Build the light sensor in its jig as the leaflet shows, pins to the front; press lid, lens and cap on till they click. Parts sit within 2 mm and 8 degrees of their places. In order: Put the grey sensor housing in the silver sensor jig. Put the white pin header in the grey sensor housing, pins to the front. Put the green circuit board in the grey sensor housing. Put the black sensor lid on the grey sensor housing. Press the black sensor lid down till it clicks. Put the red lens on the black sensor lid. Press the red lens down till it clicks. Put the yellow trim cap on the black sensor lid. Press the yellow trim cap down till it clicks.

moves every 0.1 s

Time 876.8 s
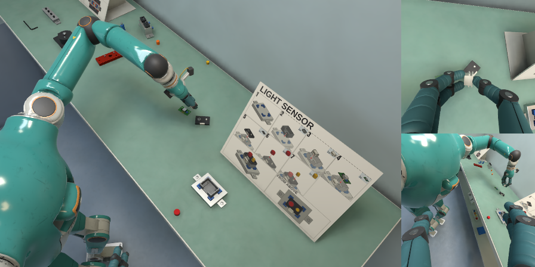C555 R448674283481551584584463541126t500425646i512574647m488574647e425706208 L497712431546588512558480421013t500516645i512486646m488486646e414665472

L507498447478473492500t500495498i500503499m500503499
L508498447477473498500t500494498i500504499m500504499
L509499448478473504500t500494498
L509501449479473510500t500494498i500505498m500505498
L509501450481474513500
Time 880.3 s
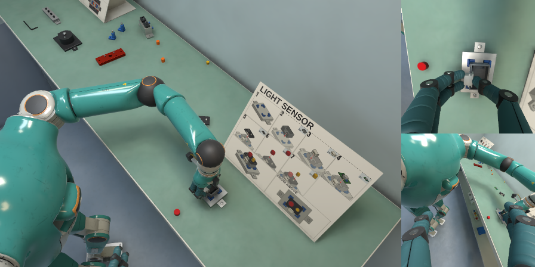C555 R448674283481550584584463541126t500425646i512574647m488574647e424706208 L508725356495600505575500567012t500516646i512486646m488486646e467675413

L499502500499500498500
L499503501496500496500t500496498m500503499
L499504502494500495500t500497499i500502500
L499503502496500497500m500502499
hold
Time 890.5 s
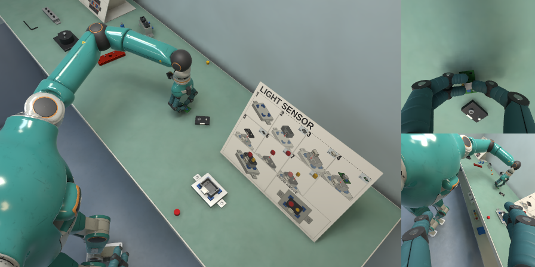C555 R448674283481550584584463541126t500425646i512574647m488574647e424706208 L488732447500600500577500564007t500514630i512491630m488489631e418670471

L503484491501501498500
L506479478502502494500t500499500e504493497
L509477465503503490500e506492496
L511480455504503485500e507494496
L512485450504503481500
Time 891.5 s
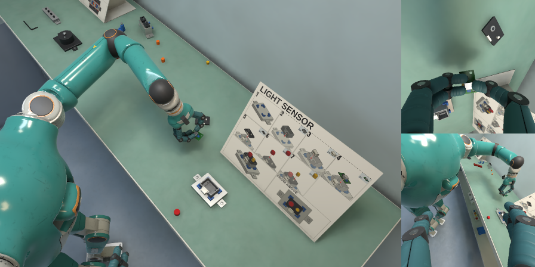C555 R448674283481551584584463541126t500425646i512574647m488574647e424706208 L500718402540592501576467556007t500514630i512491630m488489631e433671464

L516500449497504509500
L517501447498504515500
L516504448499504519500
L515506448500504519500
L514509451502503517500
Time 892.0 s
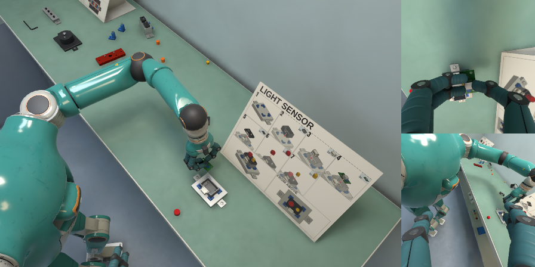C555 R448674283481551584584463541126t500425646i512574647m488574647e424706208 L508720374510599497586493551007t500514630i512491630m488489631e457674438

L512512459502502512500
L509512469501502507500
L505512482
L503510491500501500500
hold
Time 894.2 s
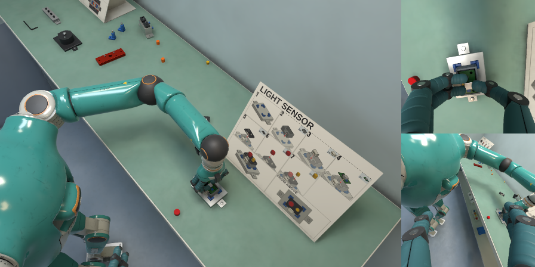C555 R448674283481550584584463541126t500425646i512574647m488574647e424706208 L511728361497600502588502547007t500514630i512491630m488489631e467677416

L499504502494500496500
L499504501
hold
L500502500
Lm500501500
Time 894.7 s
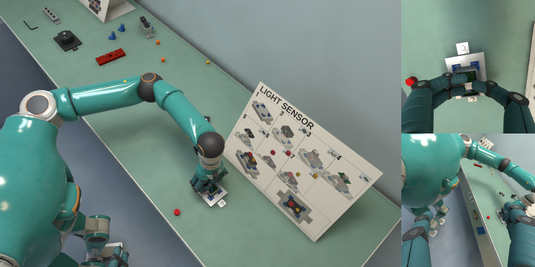C555 R448674283481550584584463541126t500425646i512574647m488574647e424706208 L511729361500600498588501547007t500514630i512491630m488489631e465679421

Lm500501500
Lt500501500i500499500m500499500
Lt500503500i500497500m500498500
L500500500500500499500t500504500i500496500m500496500
Lt500505500i500495500m500495500
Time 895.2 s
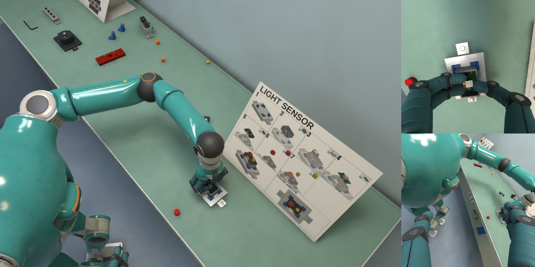C555 R448674283481550584584463541126t500425646i512574647m488574647e424706208 L511729361501600498588500547013t500517630i512488630m488487631e465679421

Li500493500m500494500
hold
Lt500500499m500498499
Lt500499500
hold
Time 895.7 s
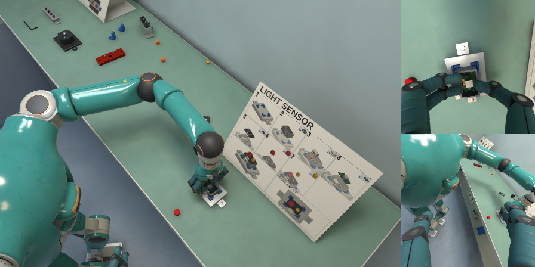C555 R448674283481550584584463541126t500425646i512574647m488574647e424706208 L511729361501600498588500547020t500519629i512482630m488482630e465679421

L500499500
L500498500
L500492500
L500487500
L500486500
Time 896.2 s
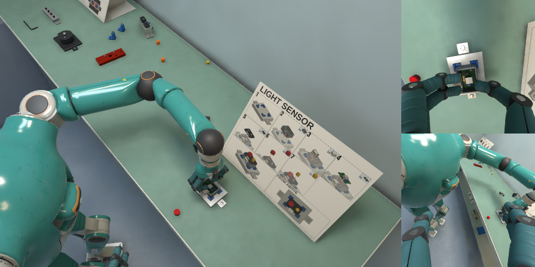C555 R448674283481550584584463541126t500425646i512574647m488574647e424706208 L511726362501600498588500547019t500519630i512482630m488482630e465677421

L500489500
L500494500
L500497500
hold
hold
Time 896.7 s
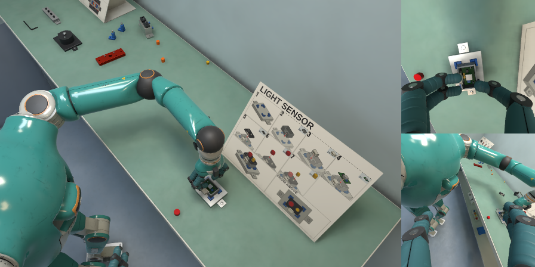C555 R448674283481550584584463541126t500425646i512574647m488574647e424706208 L511723361501600498588500547019t500519630i512482630m488482630e465676421

hold
Lt500502502i500498502m500497502
Lt500514511i500487511m500486511
Lt500532518i500466518m500466518
Lt500546514i500457514m500457514
Lt500540505i500462506m500462506
Lt500525498
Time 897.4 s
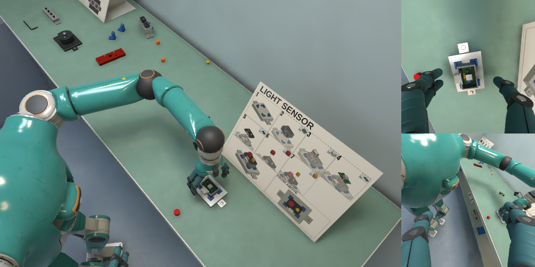C555 R448674283481550584584463541126t500425646i512574647m488574647e424706208 L511723361501600498588500547107t500563648i512439649m488439649e465676421

Lt500512498i500487498m500487498
hold
hold
L500495503500505499500t500489499i500507499m500507499
L500490507500511497500i500511499m500511499
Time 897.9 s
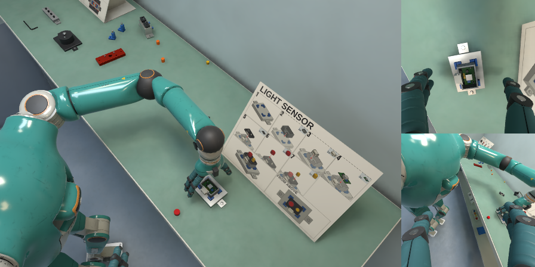C555 R448674283481550584584463541126t500425646i512574647m488574647e424706208 L511723362501600498589500545126t500572647i512429647m488429647e465675421

L499488516500518494500t500490499i500510499m500511499
L499489525501525492500t500492499i500511499m500511499
L499491531502529491500t500493500i500512500m500512500
L499493533503530491500t500494500i500513500m500513500
L498495534505531491500t500494500i500513500m500513500
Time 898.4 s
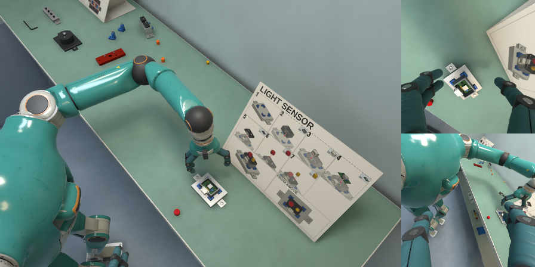C555 R448674283481550584584463541126t500425646i512574647m488574647e424706208 L511717375515599497599485501092t500557646i512448646m488448646e459673436

L498497535506531490500t500493500i500512500m500513500
L499498535506530490500t500493500i500512500m500513500
L499498535507530490500t500492500i500512500m500512500
L498499535509530490500t500491500i500505500m500505500
L498501535510530490500t500490500i500505500m500505500
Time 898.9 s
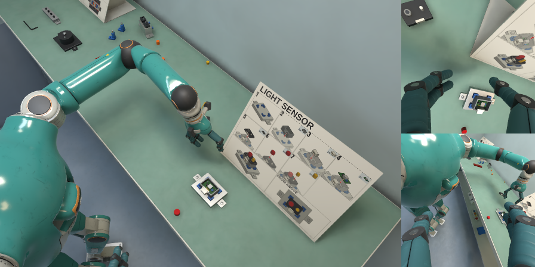C555 R448674283481550584584463541126t500425646i512574647m488574647e424706208 L511716394532595496579471445064t500546646i512465646m488465646e446672453

L499502535511529491500t500490500i500503500
L499502535512529490500t500497500i500501500m500501500
L498503535512529490500t500497500i500504500m500504500e467493523
L498504535513529490500t500497500i500502500m500501500e466492520
L498505535515528490500t500495500i500501500e467494518
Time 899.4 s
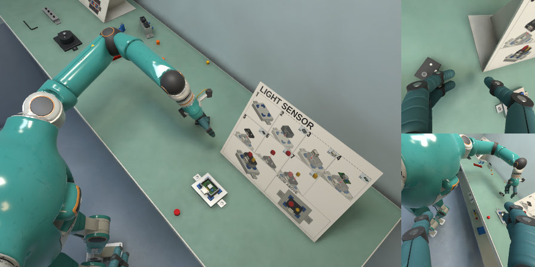C555 R448674283481550584584463541126t500425646i512574647m488574647e425706208 L510717413547588496533478408052t500538646i512468646m488469646e429670466

L499507534516527490500t500499500i500501500e467494516
L499510533516526490500t500496500i500503500m500502500
L499511531516524490500t500498500i500499500m500499500
L498513524514520491500i500499500m500499500
L499514518512517493500t500499500m500499500
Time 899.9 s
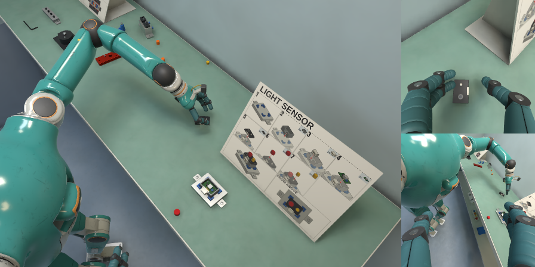C555 R448674283481550584584463541126t500425646i512574647m488574647e425706208 L510722429561579495487504401048t500534646i512469647m488469646e413667473

L500511510508511495500
L500507504505506497500
L499505501503503499500
hold
L500501500500501500500
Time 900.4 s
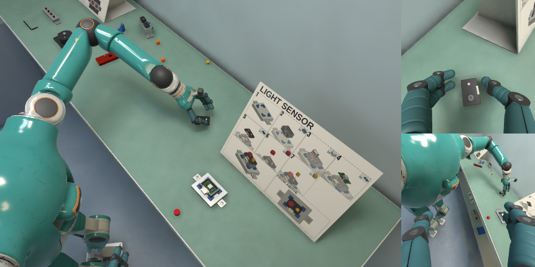C555 R448674283481550584584463541126t500425646i512574647m488574647e425706208 L510726432564577495475515404048t500533646i512468647m488468646e411667474

hold
hold
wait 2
L500505501500499500500
L499511501
L499515500
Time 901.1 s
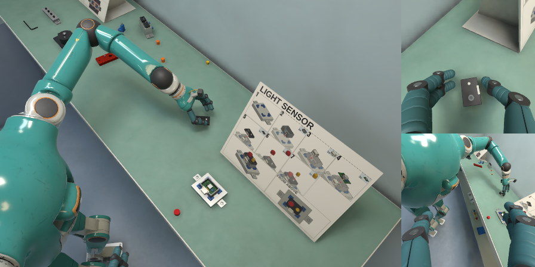C555 R448674283481550584584463541126t500425646i512574647m488574647e425706208 L510728432564577495475515404048t500533646i512468647m488468646e411668474

L500514500
L500512500
L500509500
L500505500
hold
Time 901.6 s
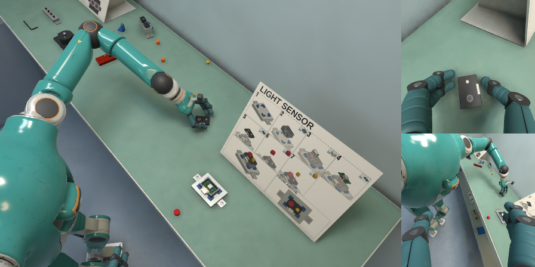C555 R447674283481550584584463541126t500425646i512574647m488574647e425706208 L510733432564576495475514404047t500532645i512468647m488468646e412670474

hold
Lt500496500i500504500m500504500
Lt500495500i500510500m500510500
Li500505500m500505500
L500502501t500495500i500505500m500505500
Lt500495500i500503500m500503500
Lt500495500
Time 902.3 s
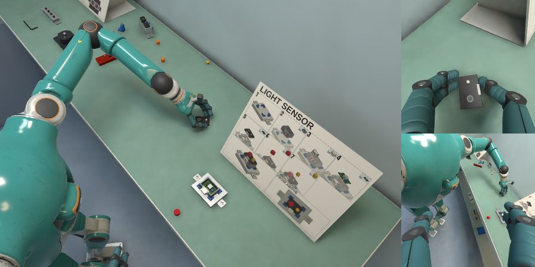C555 R448674283481550584584463541126t500425646i512574647m488574647e425706208 L510733432564576495475514404033t500527646i512477647m488475647e412670474

Lt500495499i500503499m500504499
Lt500489496i500507497m500509497
Lt500485495i500510497m500513496
L500501501t500486495m500513496
L500499501t500486496i500507499m500516496
L500497500t500487496m500517495
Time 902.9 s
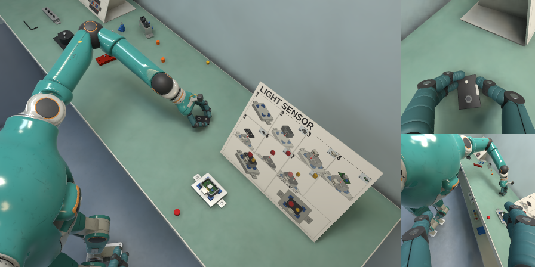C555 R448674283481550584584463541126t500425646i512574647m488574647e425706208 L510733432564577495475515404025t500522644i512487644m488474647e412670474

L500494500t500493498i500498501m500514497
L500491500t500499500i500493502m500508498
L500490500t500500501
L501493500t500499500i500494502m500507499
Lm500507498
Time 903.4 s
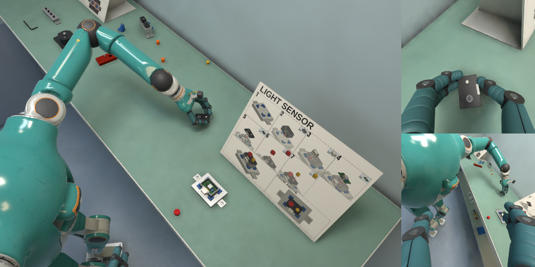C555 R448674283481550584584463541126t500425646i512574647m488574647e425706208 L510729432564577495475515404029t500525646i512482645m488475647e411668474

hold
Lm500506499
L500499499
L500492497500502501500
L500484492501505501500
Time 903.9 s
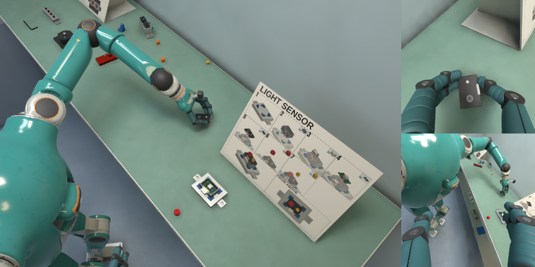C555 R448674283481550584584463541126t500425646i512574647m488574647e425706208 L510728432564577494474514404030t500525646i512480646m488476647e411668474

L501478480501508502500
L503476466501512503500
L504479456501514503500e523501492
L504484450501514502500e527502490
L503488448500515502500
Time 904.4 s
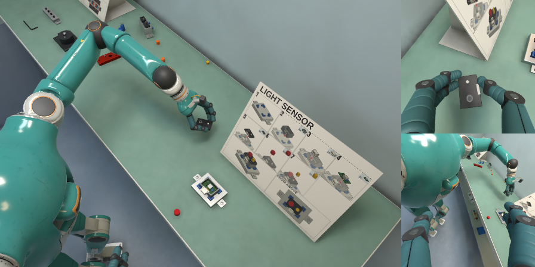C555 R448674283481550584584463541126t500425646i512574647m488574647e424706208 L511717413558579483454515412030t500525646i512480646m488476647e420668470

L503493447500515502500
L504495447500515501500t500497499
L504497447499515500500
L504499448499515500500
L503502447499515499500e531508477
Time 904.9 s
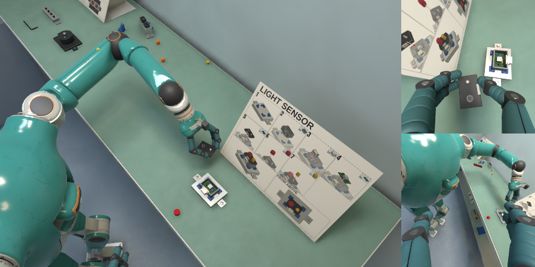C555 R448674283481551584584463541126t500425646i512574647m488574647e424706208 L512715384550580468431514429030t500526646i512480646m488476647e437673461

L503505448499514499500t500496499e529507476
L503507451498514498500e526509476
L503510458498512498500
L502513468499510498500i500501500m500506498
L501511481499507499500
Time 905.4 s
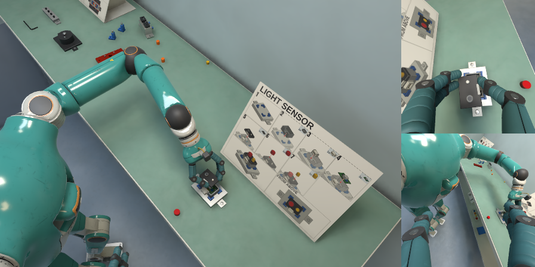C555 R448674283481551584584463541126t500425646i512574647m488574647e424706208 L514719360543579455417515446030t500525646i512481646m488476647e450678449

L500509491499504499500
L500506497
Li500499500
L500501500
hold
hold
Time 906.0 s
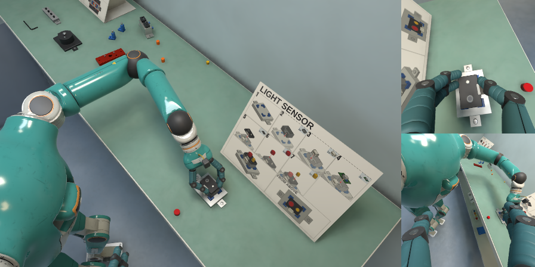C555 R448674283481550584584463541126t500425646i512574647m488574647e424706208 L514722357542578453415515449030t500526646i512480646m488476647e451680448

Li500501500
Lt500495499
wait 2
L500501500500501500500
L500502500
L500503500t500497499i500499500
L500503500
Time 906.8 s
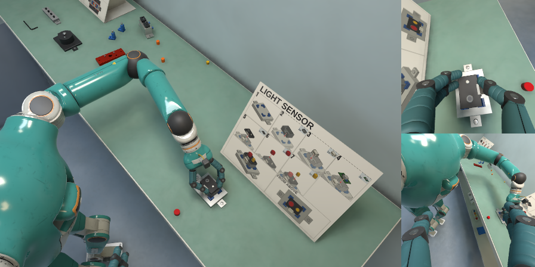C555 R448674283481550584584463541126t500425646i512574647m488574647e424706208 L514723358541578453415515450029t500525646i512481646m488476647e451681448

L500503500
L500503500
L500503500t500495499i500501500
L500503500
Lm500507499
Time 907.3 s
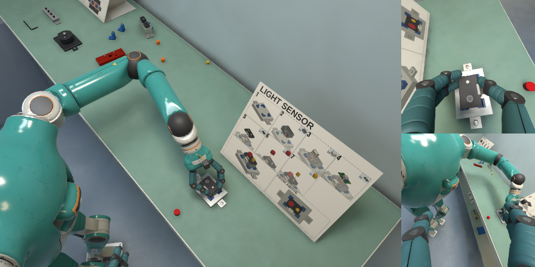C555 R448674283481550584584463541126t500425646i512574647m488574647e424706208 L514724358541578453415515450030t500525646i512481646m488476647e451681448

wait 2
Lt500496499m500507498
Lt500497500m500505499
L500500500t500499500m500502500
Lt500501500i500499500m500499500
Lt500502500i500497500m500498500
Lt500503500i500496500m500497500
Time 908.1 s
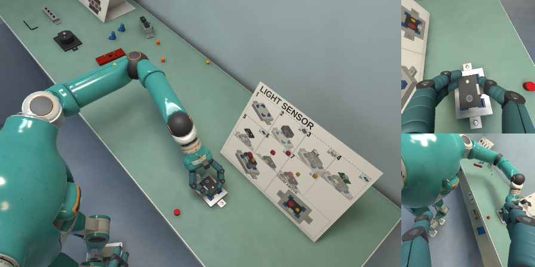C555 R448674283481550584584463541126t500425646i512574647m488574647e424706208 L514724358541578453415515450032t500526646i512481646m488474647e451681448

L500500500t500504500i500495500m500496500
Lt500504499i500492500
Li500493500
Lm500499499
Li500497500
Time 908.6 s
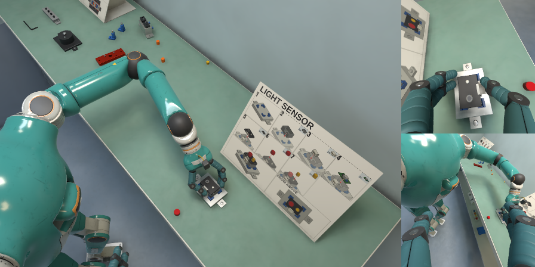C555 R448674283481550584584463541126t500425646i512574647m488574647e424706208 L514724358541578453415515450043t500531645i512472646m488470647e451681448

hold
L500498500
L500495500
L500488500
L502482503
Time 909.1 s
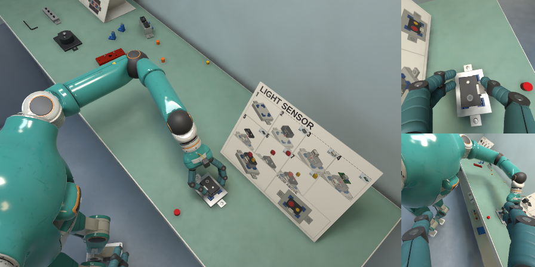C555 R448674283481550584584463541126t500425646i512574647m488574647e424706208 L514721358541578453415515450044t500531645i512470646m488470646e451680448

L507485512
L512494520
L510504517500500501500
L505510510
L502511503
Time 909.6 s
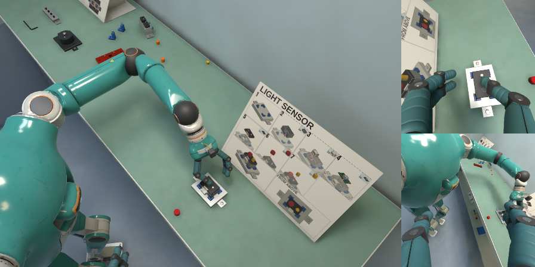C555 R448674283481550584584463541126t500425646i512574647m488574647e424706208 L518721365541578453415514450044t500531645i512470646m488470646e449679451

L500510500
L500511500
L500511500
L500511501t500501501
hold
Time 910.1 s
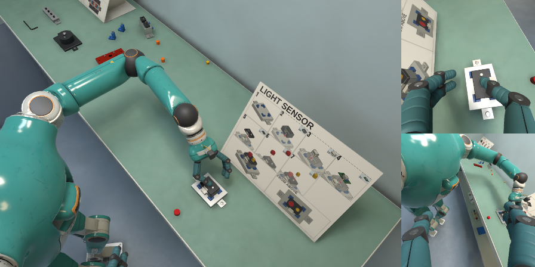C555 R447674283481550584584463541126t500425646i512574647m488574647e424706208 L517722364541577451415513450042t500529644i512470646m488470646e448681451

Lt500502502
hold
L501508502t500503502
L501502501t500503502
L501495500t500498501i500504500m500504500
L495487496502502499500t500496500m500505500
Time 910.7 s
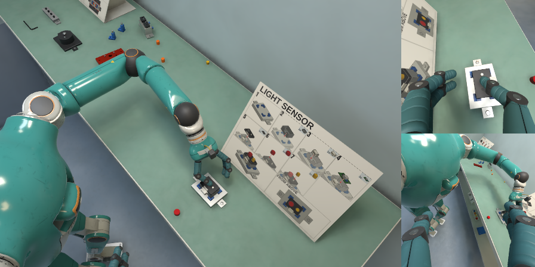C555 R448674283481550584584463541126t500425646i512574647m488574647e424706208 L518721364540578452414514450040t500529646i512472646m488472646e449681451

L487480490501505498500t500494499i500504500
L474483482501508498500t500495499i500504500m500504500
L465491474501510498500t500496500i500504500m500504500e500491500
L461498471501512498500t500498500i500501500m500501500
L460503470501512498500t500491498i500506499m500506499
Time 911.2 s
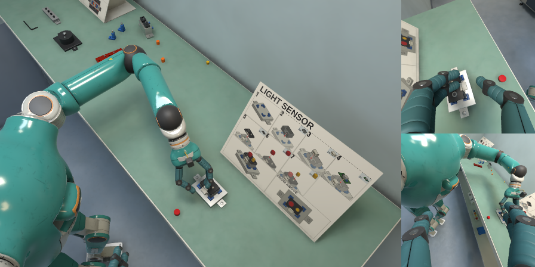C555 R448674283481550584584463541126t500425646i512574647m488574647e424706208 L501716352535578447408518466029t500523645i512477646m488477646e449676450

L461510471501511498500t500498500i500501500m500502500
L464515474500511498500t500492498i500506499m500506499
L472519480500510498500t500504501i500499501m500499501
L481520486500508498500
L490517493500505499500
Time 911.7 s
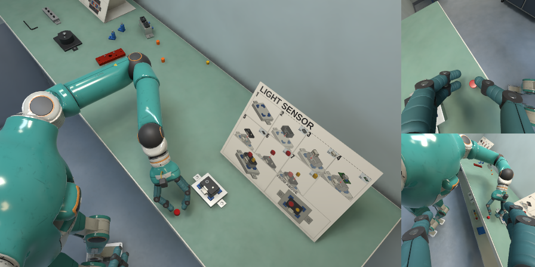C555 R448674283481550584584463541126t500425646i512574647m488574647e424706208 L486724341528577443404522482025t500521645i512479647m488479647e452682447

L496512497500503499500
L499507499
hold
L500501500
hold
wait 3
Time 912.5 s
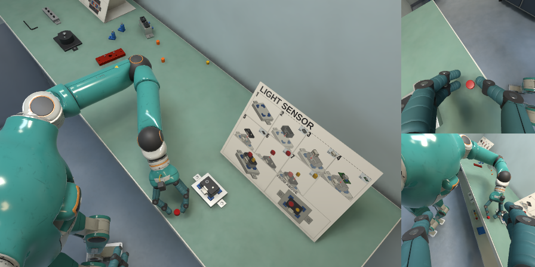C555 R448674283481550584584463541126t500425646i512574647m488574647e424706208 L485727341528577442404523484027t500522645i512478647m488479647e452684447

L500505500
L500510500
L500513500
L500513500
L500512500
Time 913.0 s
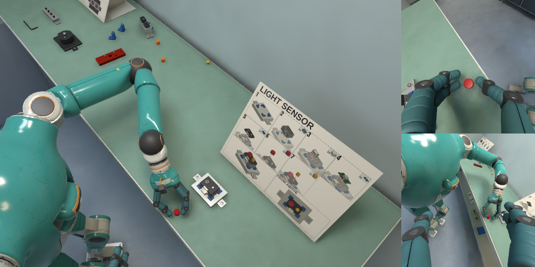C555 R448674283481550584584463541126t500425646i512574647m488574647e424706208 L485732341528577442404523484027t500522645i512478647m488479647e452687447

L500508500
L500505500
hold
Lt500502501
Lt500498501i500504500m500505500
Lt500497501i500505500
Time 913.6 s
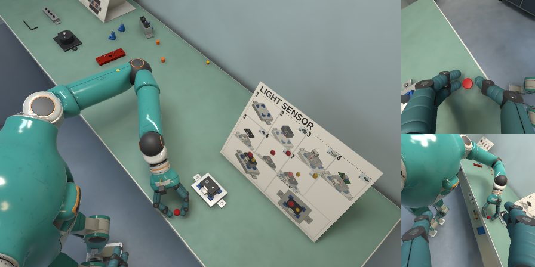C555 R447674283481550584584463541126t500425646i512574647m488574647e424706208 L485733341528576442404523484023t500520645i512480647m488481647e451688447

Lt500497501i500505500m500506500
Lt500496501i500505500m500505500
Lt500498501i500502500m500501500
Lt500498499i500503499m500503499
Lt500495497i500504498m500506497
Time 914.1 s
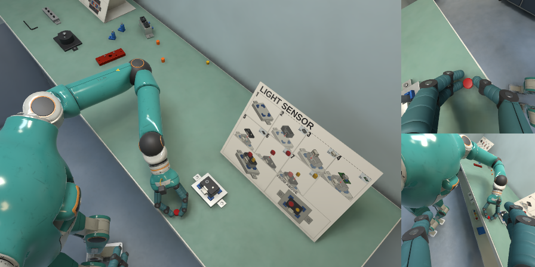C555 R447674283481550584584463541126t500425646i512574647m488574647e424706208 L485733341528576442404523484014t500516645i512485646m488484647e451688447

Lt500493497i500505498m500508497
L500502501t500494498
Li500503499
L500501501m500508497
L500498501t500494498
L500495501
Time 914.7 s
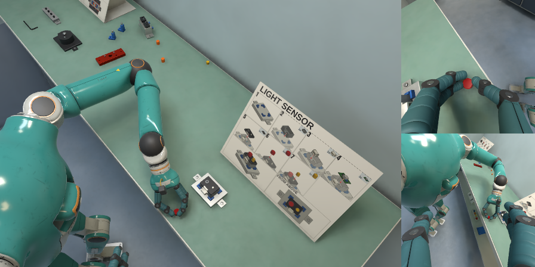C555 R448674283481550584584463541126t500425646i512574647m488574647e424706208 L485733341528577442404523484010t500515644i512490644m488485646e451688447

L500491500t500496499m500507498
L500491500t500499500i500498501m500506499e501491500
L500494500i500497501m500505499
hold
hold
